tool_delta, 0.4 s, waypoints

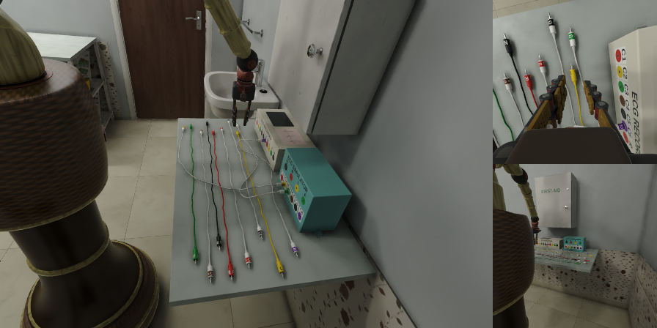R 30 522 1022, -1 99 14, 100 0 4, 34. Base. Camera 604, 7 60 80, 99 -11 0

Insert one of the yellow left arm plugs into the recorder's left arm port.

R511495505502501483500
